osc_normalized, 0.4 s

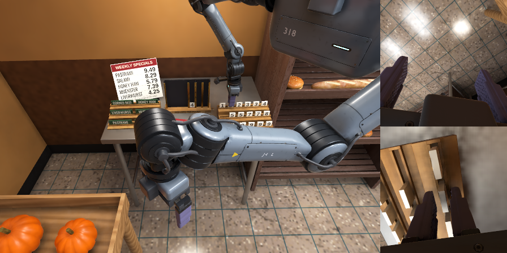R -135 -411 92, 0 0 -100, -61 -79 0, 22. L 568 -3 392, 0 0 -100, 0 -100 0, 94. Base. Camera 696 232 857, -47 -57 -68, -76 65 -2

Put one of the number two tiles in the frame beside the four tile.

[0.000, 0.001, 0.012, 0.000, 0.000, 0.000, 1.00, 0.000, 0.000, 0.000, 0.000, 0.000, 0.000, -1.00, 0.000, 0.000, 0.000]
